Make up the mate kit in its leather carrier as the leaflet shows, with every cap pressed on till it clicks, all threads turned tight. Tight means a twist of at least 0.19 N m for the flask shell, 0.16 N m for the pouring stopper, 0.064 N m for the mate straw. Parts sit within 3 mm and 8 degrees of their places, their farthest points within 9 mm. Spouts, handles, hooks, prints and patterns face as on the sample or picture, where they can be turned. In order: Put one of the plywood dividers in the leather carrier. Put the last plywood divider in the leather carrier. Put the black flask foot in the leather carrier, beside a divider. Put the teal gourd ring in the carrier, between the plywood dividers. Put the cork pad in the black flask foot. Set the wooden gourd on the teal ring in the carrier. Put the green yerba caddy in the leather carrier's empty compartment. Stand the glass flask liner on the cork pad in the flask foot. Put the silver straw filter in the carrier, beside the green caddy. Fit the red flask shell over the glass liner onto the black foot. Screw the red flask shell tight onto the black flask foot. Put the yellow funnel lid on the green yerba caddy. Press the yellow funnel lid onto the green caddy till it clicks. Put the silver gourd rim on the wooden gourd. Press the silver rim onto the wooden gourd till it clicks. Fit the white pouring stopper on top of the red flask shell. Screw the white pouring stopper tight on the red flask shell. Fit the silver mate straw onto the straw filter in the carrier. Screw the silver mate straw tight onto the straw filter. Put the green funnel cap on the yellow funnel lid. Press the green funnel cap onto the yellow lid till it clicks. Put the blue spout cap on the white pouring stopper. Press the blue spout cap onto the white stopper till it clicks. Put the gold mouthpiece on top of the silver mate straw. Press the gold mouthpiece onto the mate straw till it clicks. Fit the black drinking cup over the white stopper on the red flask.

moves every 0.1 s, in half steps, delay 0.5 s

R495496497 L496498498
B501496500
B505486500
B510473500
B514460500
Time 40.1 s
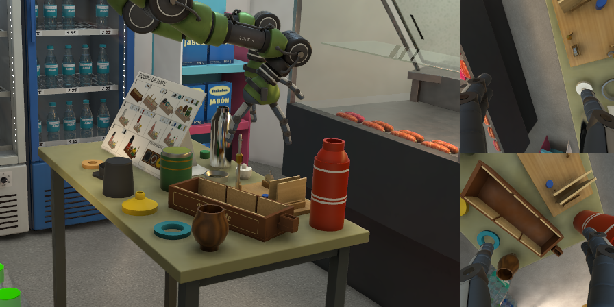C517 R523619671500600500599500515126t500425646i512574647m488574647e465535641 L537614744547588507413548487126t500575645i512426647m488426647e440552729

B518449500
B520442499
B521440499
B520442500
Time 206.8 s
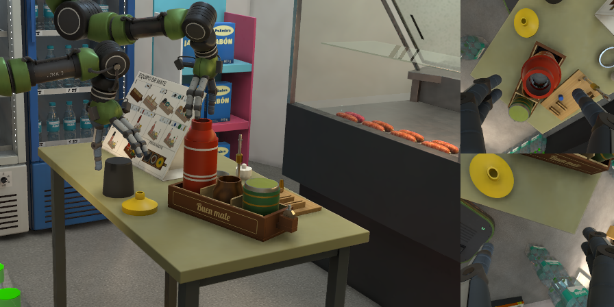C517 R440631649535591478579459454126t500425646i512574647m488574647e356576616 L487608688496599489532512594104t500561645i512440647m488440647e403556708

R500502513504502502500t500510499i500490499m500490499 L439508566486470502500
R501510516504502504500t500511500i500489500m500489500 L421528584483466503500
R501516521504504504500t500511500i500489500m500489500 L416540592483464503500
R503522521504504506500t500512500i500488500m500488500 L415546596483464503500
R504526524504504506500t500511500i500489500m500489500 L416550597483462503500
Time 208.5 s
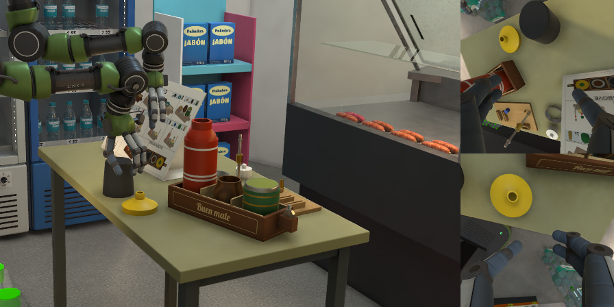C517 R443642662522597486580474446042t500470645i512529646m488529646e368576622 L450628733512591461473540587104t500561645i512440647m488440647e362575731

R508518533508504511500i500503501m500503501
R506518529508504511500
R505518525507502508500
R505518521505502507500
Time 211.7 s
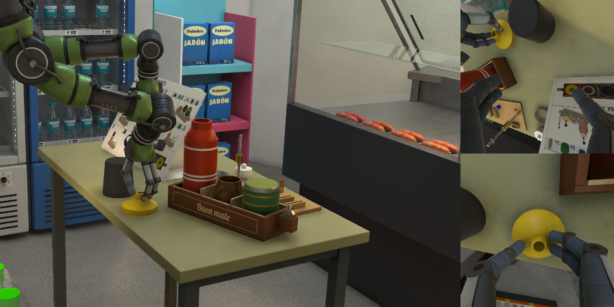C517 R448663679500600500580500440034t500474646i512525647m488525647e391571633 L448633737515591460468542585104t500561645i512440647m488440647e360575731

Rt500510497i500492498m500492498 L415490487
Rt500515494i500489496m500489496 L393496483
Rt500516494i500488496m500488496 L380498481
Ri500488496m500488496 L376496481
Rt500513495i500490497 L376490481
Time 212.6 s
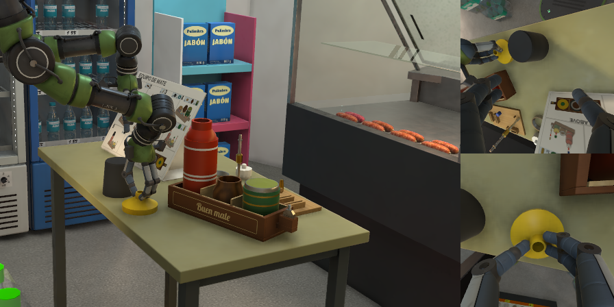C517 R448663679501600500580499440016t500483644i512516645m488516645e391571633 L431631734516591461468542585104t500561645i512440647m488440647e342576728

R498484499 L394466483
R501464494500504500500 L411474485
R510442476500514500500 L436488489
R519428452500526500500 L459502493
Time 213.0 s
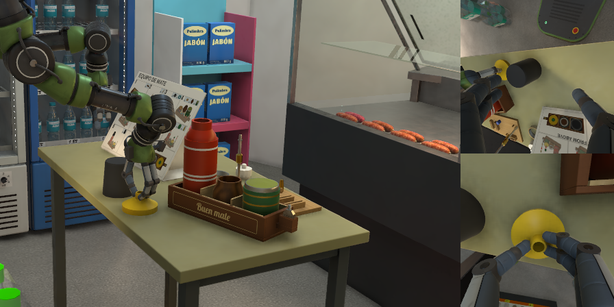C517 R448663679501600500580499440015t500483644i512516645m488515645e391571633 L410628731516591461468542585104t500561645i512440647m488440647e321572725

R533424429500534500500 L478508496
R542426411500540500500
R551428405500542500500
R559428404500542500500
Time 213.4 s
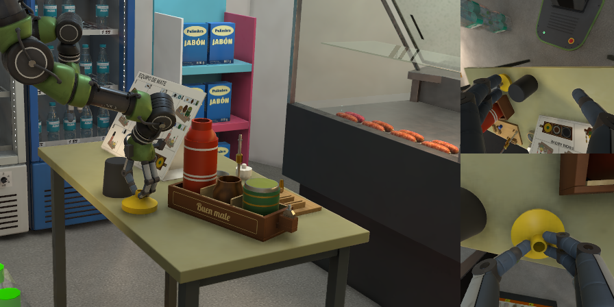C517 R448661679501600500580499440015t500484644i512516645m488516645e390572633 L391623729516591461468542585104t500561645i512440647m488440647e303564722

R564428407500542500500
R568428411500542500500
R571426415500540500500
R574426418500540500500
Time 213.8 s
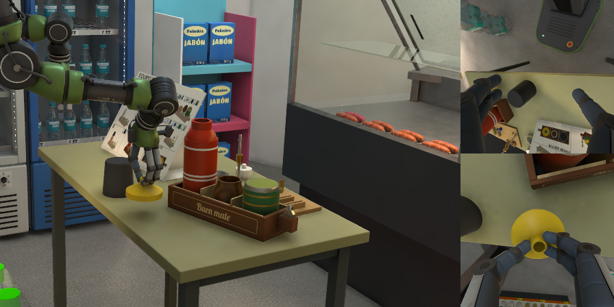C517 R453649669501600500568500427015t500484644i512516645m488516645e385574627 L386623728515591460468542585104t500561645i512440647m488440647e298561721

R575426421499538502500
R577426425498536499500
R572436431498534499500
R563452440498530499500t500513495i500489496m500491497
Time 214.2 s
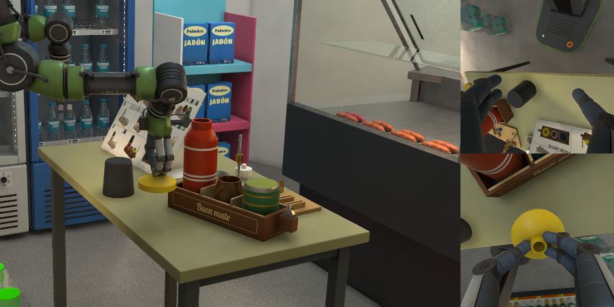C517 R463636653501600501548500412015t500484644i512516645m488516645e387573623 L386623728515591460468542585104t500561645i512440647m488440647e298561721

R545476455500524500500
R528496471500516500500
R512506488
R504504496498504499500
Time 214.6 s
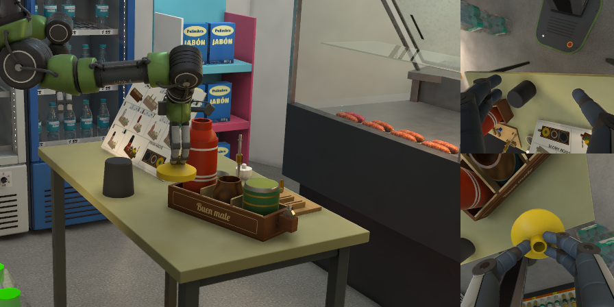C517 R477624639500600501527501404015t500484644i512516646m488516645e395571620 L386623728515591460468542585104t500561645i512440647m488440647e298561721

R498502499
hold
hold
R497498501
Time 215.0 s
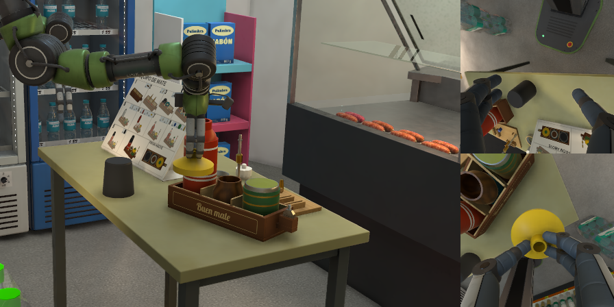C517 R486619630500600501511501401015t500484644i512516645m488516645e402568618 L386623728515591461468542585104t500561645i512440647m488440647e298561721

hold
R496498503
hold
hold
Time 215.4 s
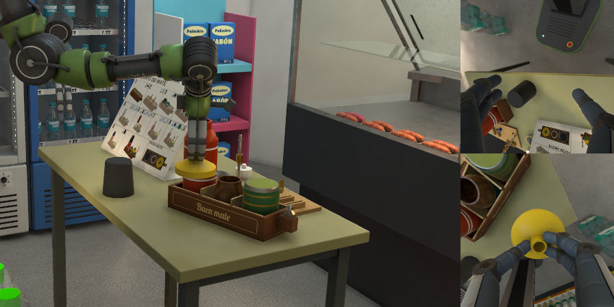C517 R487619630500600500510500400015t500484644i512516645m488516645e402568618 L386623728515591461468542585104t500561645i512440647m488440647e298561721

hold
hold
B506503500
B516508500
R501498503 B529514500
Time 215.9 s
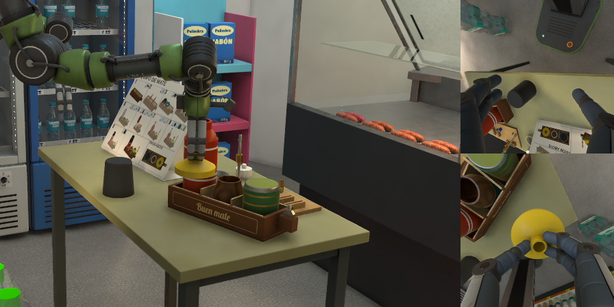C517 R486619630500600500510500400015t500484644i512516645m488516645e402568618 L386623728515591461468542585104t500561645i512440647m488440647e298561721

B539519501
B548523501
B553526501
B556528500
B556528500
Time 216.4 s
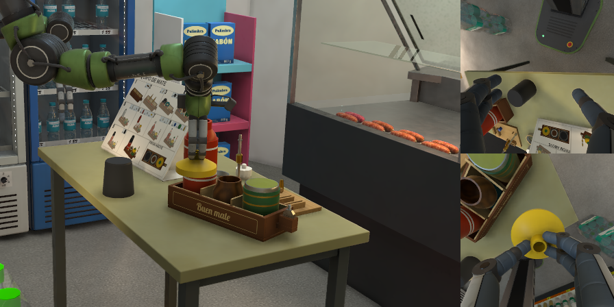C517 R488619631501600500510500400015t500484644i512516645m488516645e404568619 L388623729516591461468542585104t500561645i512440647m488440647e301561723

B554526500
R495496497 B548523501
B540520501
B531515501
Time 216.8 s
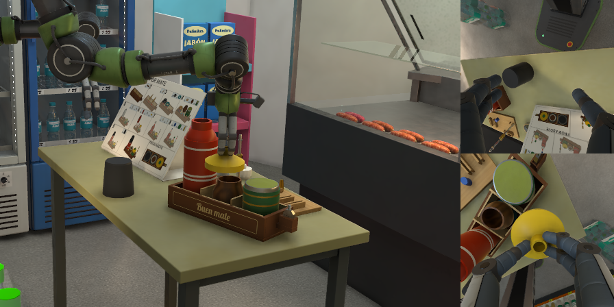C517 R506619644500600500510500401015t500484644i512516645m488516645e422568631 L406623741515591461468542585104t500561645i512440647m488440647e318562734

B520510500
B509504500
hold
hold
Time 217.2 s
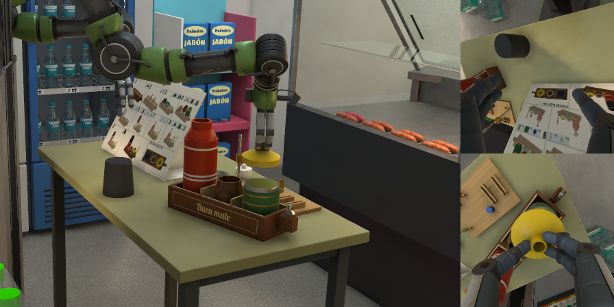C517 R527619659500600500510500401015t500484644i512516645m488516645e442568646 L427623756515591460468542585104t500561645i512440647m488440647e338561749

hold
hold
hold
hold
